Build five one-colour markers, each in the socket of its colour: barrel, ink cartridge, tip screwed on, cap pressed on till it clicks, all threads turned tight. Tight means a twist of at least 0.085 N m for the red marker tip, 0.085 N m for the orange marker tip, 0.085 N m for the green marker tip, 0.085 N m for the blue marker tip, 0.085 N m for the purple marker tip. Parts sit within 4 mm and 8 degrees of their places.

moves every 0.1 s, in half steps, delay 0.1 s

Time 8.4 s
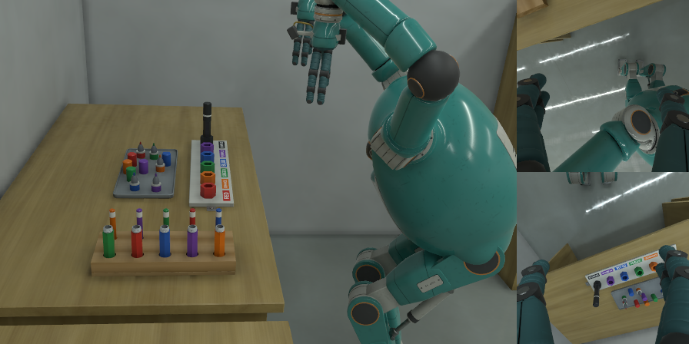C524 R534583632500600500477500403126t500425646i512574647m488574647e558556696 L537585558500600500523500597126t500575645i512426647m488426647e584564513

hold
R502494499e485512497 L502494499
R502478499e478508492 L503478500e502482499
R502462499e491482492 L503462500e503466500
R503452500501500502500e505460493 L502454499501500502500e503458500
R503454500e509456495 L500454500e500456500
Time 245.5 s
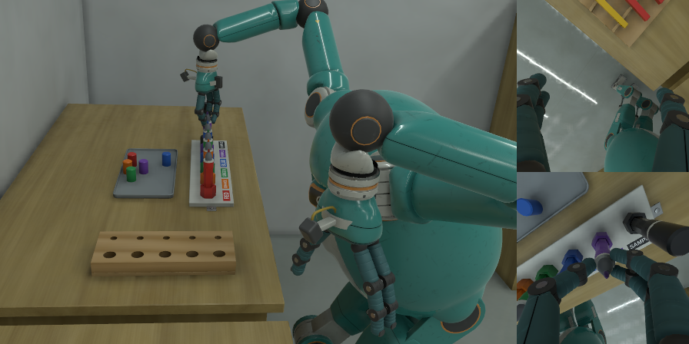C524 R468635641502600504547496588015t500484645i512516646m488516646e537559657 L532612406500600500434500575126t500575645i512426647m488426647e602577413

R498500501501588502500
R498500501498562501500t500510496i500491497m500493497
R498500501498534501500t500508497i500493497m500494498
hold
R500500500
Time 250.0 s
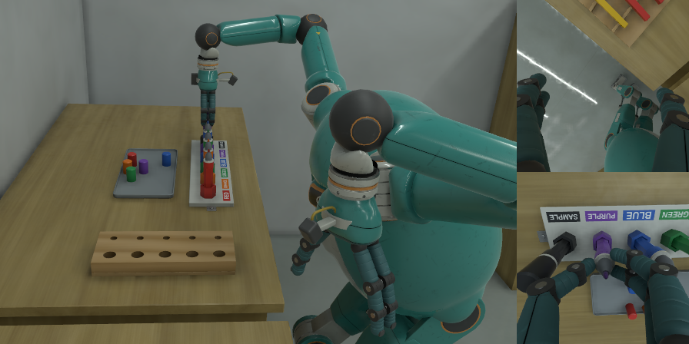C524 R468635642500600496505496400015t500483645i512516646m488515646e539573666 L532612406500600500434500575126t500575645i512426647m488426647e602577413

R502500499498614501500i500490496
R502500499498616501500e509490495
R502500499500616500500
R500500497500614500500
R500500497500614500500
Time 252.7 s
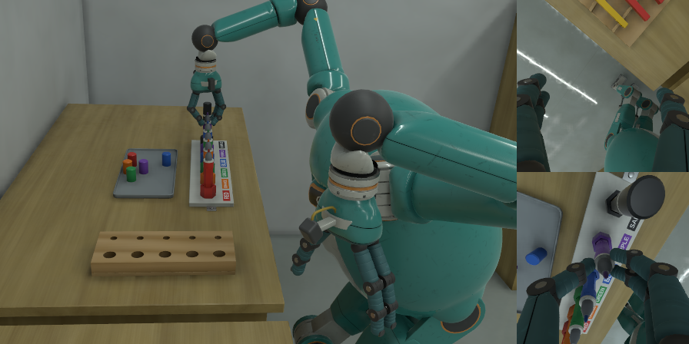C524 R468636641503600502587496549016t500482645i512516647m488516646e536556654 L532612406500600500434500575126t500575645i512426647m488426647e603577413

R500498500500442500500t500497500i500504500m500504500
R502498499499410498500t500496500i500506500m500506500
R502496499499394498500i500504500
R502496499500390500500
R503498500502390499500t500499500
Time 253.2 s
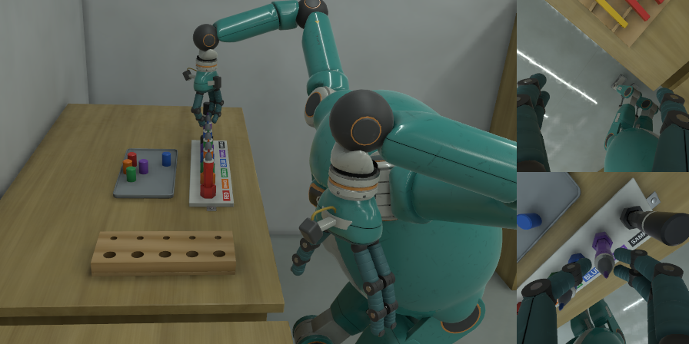C524 R468635641502600503543496590027t500477645i512522647m488521647e537560658 L532612406500600500434500575126t500575645i512426647m488426647e603577413

R503500500502390499500
R503500500500390500500
R503500500500390500500
R501500502500390497500
R501502502500390497500
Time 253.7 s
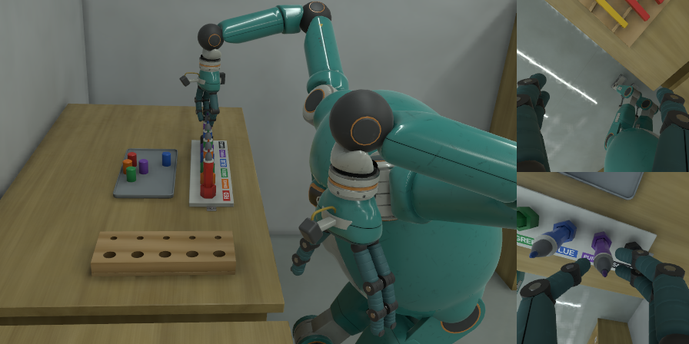C524 R468634641497600503445496583029t500476645i512522647m488523647e541563661 L532612406500600500434500575126t500575645i512426647m488426647e603577413

R500500503500390500500
R501500502500390500500
R501500502500390500500
R500500503502388499500
R500500503502388499500
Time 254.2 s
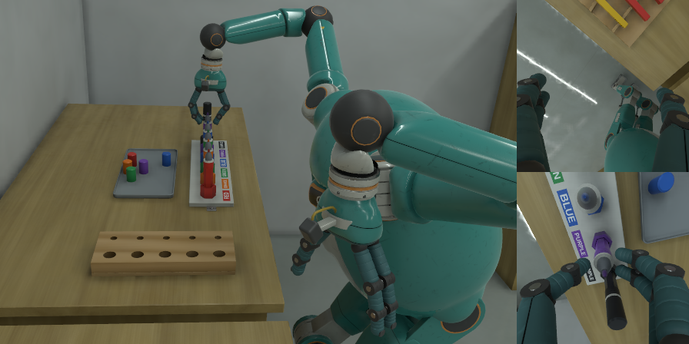C524 R468635642496600500400496496029t500476645i512522647m488523647e542567663 L532612406500600500434500575126t500575645i512426647m488426647e603577413

R498500501500390500500
R498500501499390498500
R498500501502390499500
R498502501502390499500
R498500501500390500500
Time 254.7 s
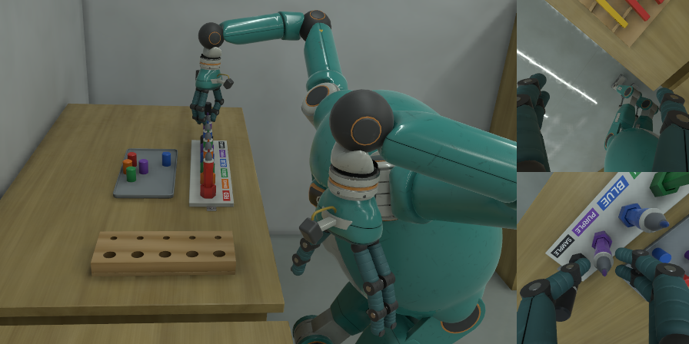C524 R468635642498600497453496412029t500476645i512522647m488523647e541570665 L532612406500600500434500575126t500575645i512426647m488426647e603577413

R498502501499390498500
R497504500500396500500t500504500i500495500m500496500
R499504498500418500500t500505500m500495500e489516506
R499504498500448500500i500495500
R500502500500476500500t500505500i500495500m500495500
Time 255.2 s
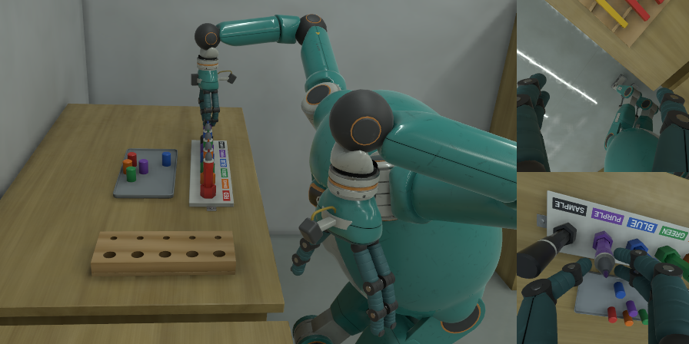C524 R468635642502600496544496410024t500479645i512520647m488520647e538573666 L532612406500600500434500575126t500575645i512426647m488426647e602577413

R500502500502492499500t500505500i500494500m500495500
Rt500499500i500499500m500495500
R500500500500506500500t500503499i500497499m500498499
R501500502500528500500t500509496i500493497m500495497
R501502502500556500500t500515494i500490496m500492496
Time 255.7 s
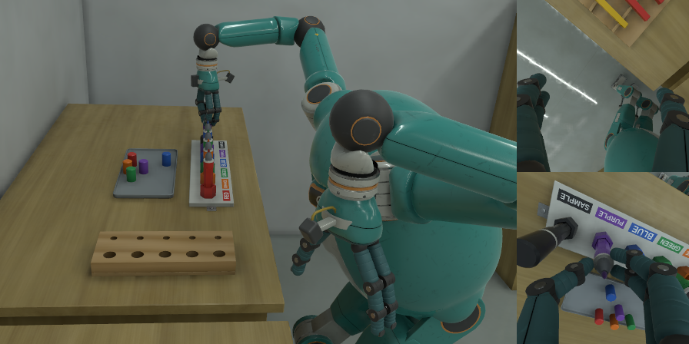C524 R468635642502600497552496415018t500481646i512516647m488516647e538574667 L532612406500600500434500575126t500575645i512426647m488426647e602577413

R501502502500584500500t500511496i500492497m500494498
R503500500501606502500i500492497m500493498
R502500499501614502500i500491497
R502500499498616501500t500511496m500492497
R502500499498616501500t500513495i500489496m500491497
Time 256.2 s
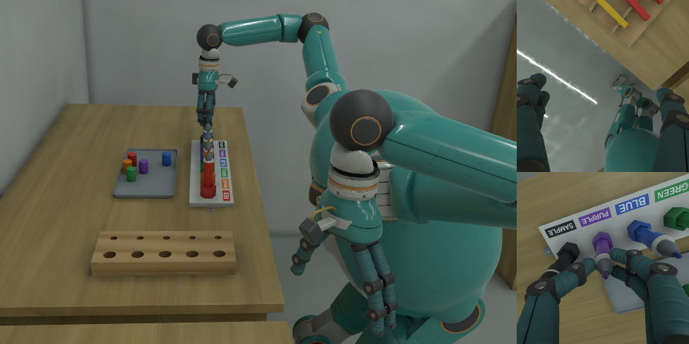C524 R468636642499600497475497403015t500483645i512516647m488516646e540571666 L532612406500600500434500575126t500575645i512426647m488426647e602577413

R502500499500616500500t500514495i500488496m500490497e507490496
R500500497500616500500
R500500497501616502500t500514494
R500500497501616502500
R500500497498618501500
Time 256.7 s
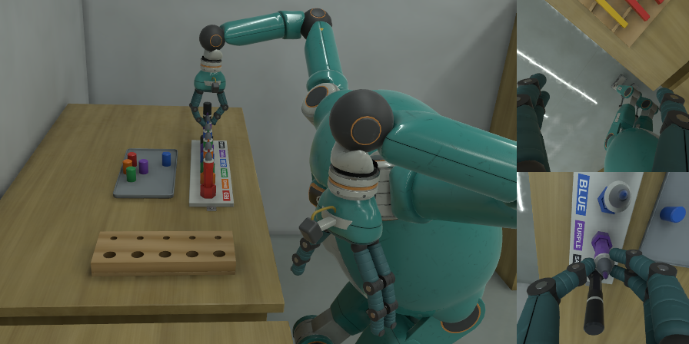C524 R468636642496600499403496477015t500483645i512516647m488515646e542568664 L532611406500600500434500575126t500575645i512426647m488426647e603577413

R499500498498618501500
R499500498500616500500
R499500498501616502500e491494495
R499500498501618502500
R497500500498618501500
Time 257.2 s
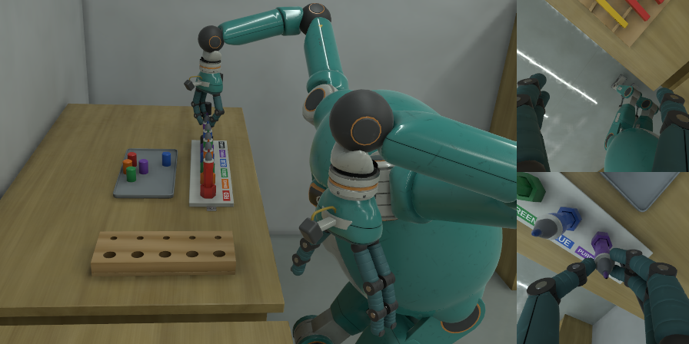C524 R468636641498600503434496575015t500483645i512516647m488515646e540564662 L532612406500600500434500575126t500575645i512426647m488426647e603577413

R497500500498616501500
R497500500501616502500
R497500500501616502500
R498500501500616500500t500511496i500492497m500490496
R500500500498612501500t500513495m500488495
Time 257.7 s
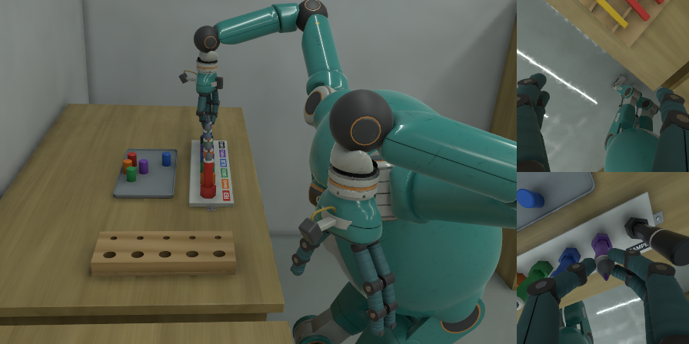C524 R467636641501600504537496593014t500484645i512514646m488517647e537561659 L532612406500600500434500575126t500575645i512426647m488426647e603577413

R502500499498582501500i500491496m500486494
R502500499500548500500i500494497
R503500497500522500500
hold
hold
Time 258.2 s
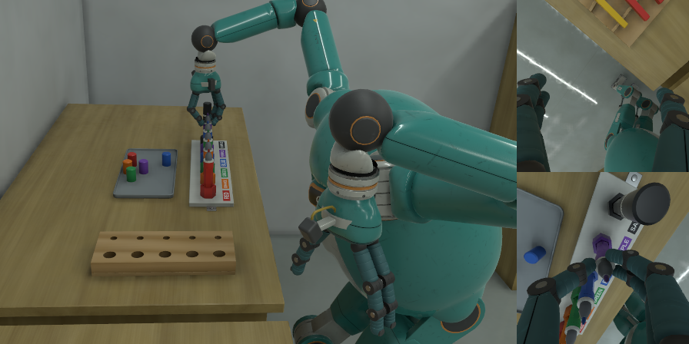C524 R467636642503600502585496553013t500484645i512511645m488518647e536558656 L532611406500600500434500575126t500575645i512426647m488426647e603577413

R502500496t500510496i500497499m500489496
R502502496t500503499i500499500m500496499
R502500496t500499500i500501500m500501500
Rt500498500i500502500m500502500
R503498497t500497500i500503500m500503500
R502492499t500496500i500505500m500503500
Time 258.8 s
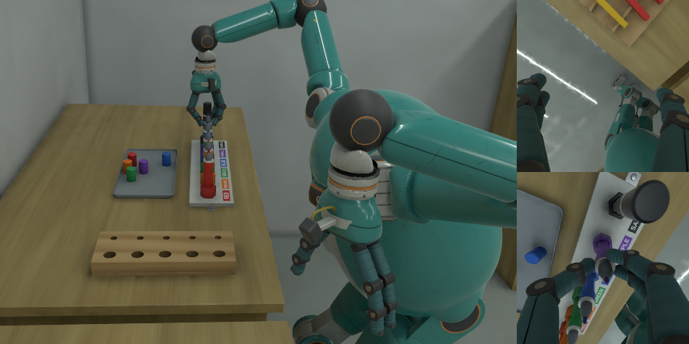C524 R467636642503600502585496552017t500482645i512512645m488520647e536558656 L532611406500600500434500575126t500575645i512426647m488426647e603577413

R497458497500494500500t500495500i500510500m500504499
R491424495500484500500i500511501m500502500
R480418488500462500500i500507501
R468434483499442498500i500503501m500499500
R459462479500428497500m500499500
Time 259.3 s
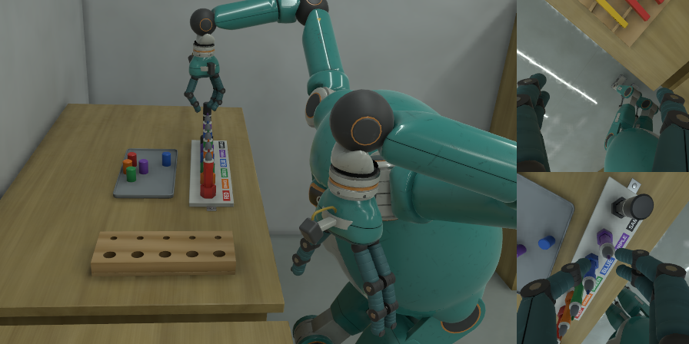C524 R465623640502600503577496564029t500477645i512523646m488524647e536557655 L532612406500600500434500575126t500575645i512426647m488426647e603577413

R455486477502420499500
R454504475500416500500i500499500
R454514475500416500500
R454522475500416500500
R453528477498416501500
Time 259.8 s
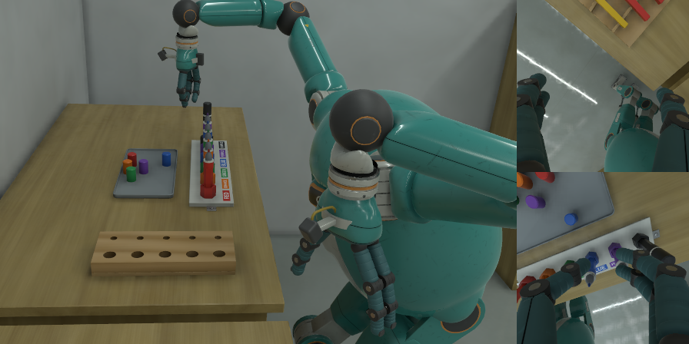C524 R452620633501600504506496600029t500477645i512523646m488523647e522562654 L532611406500600500434500575126t500575645i512426647m488426647e603577413

R453534477498416501500
R454538475500416500500
R454540475500414500500
R454540475500414500500
R453542477500416500500
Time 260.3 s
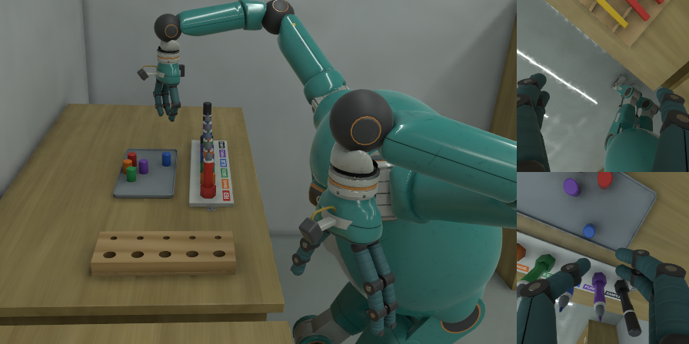C524 R441629627498600503439496579029t500477645i512523646m488523647e513562648 L532612406500600500434500575126t500575645i512426647m488426647e603577413

R453542477500416500500
R454542475499416498500
R454540475499414498500e458530477
R454542475498414501500e457536479
R455540477500418500500e458542480
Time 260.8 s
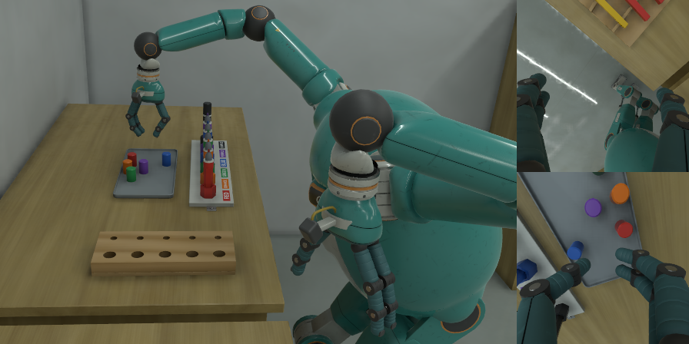C524 R427641620497600500400497504029t500477645i512523646m488523647e498568639 L532612406500600500434500575126t500575645i512426647m488426647e602577413

R461534480500430500500
R471526487500446500500
R485514491498468501500
R495504497
hold
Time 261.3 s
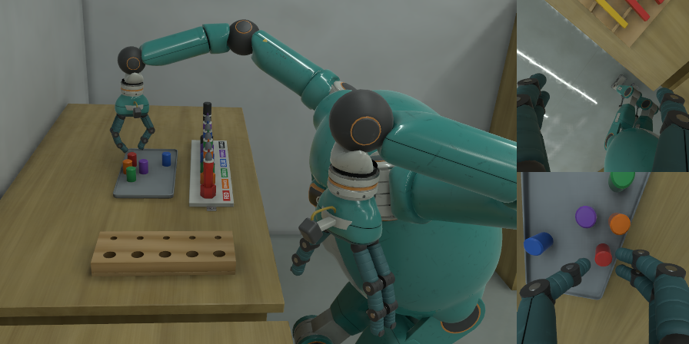C524 R419648616497600498410497456029t500477645i512523646m488523647e492574635 L532612406500600500434500575126t500575645i512426647m488426647e602577413

hold
R501502504
R501504507503500500500
R501512507
R498520504
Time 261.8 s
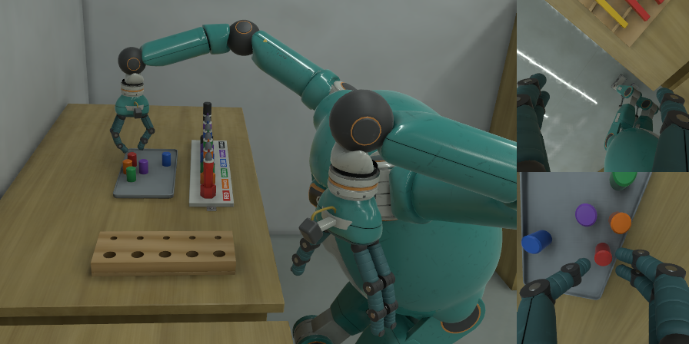C524 R419649617497600499410497456029t500477645i512523646m488523647e492574635 L532611406500600500434500575126t500575645i512426647m488426647e603577413

R498528501
R500528500t500503501i500496501m500495500
R500520500t500504501i500496501
R500512500t500504500i500495500m500494500
Rt500506500i500494500m500494500
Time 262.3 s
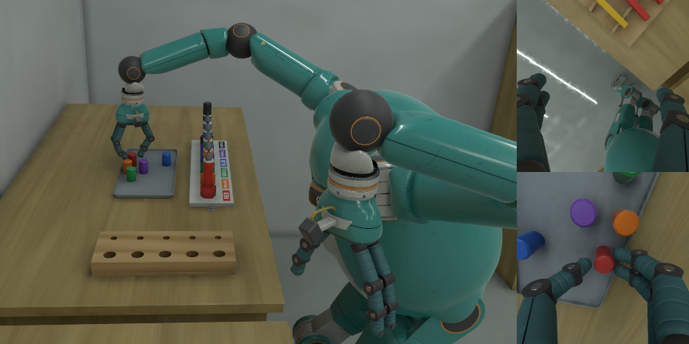C524 R419655617497600499410497456023t500479646i512520647m488519647e491576635 L532612406500600500434500575126t500575645i512426647m488426647e602577413

Rt500506500i500494500m500494500
Rt500503500i500494500m500494500
Rt500505498i500496498m500496498
Rt500514493i500490495m500489495
Rt500523489i500484492m500484492
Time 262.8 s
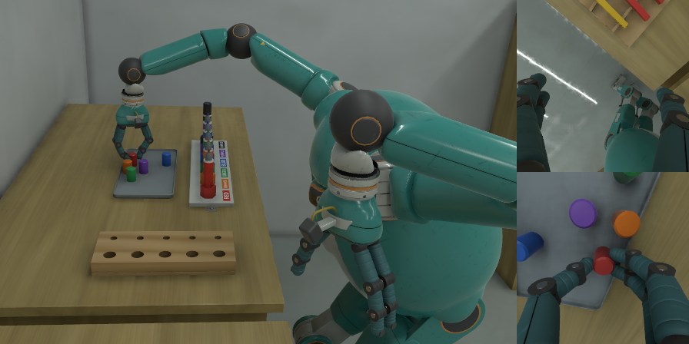C524 R419655617497600499410497456016t500482646i512516647m488515647e491576635 L532612406500600500434500575126t500575645i512426647m488426647e602577413

Rt500524488i500483492m500482492
Ri500482493
Ri500483493
hold
R500496500
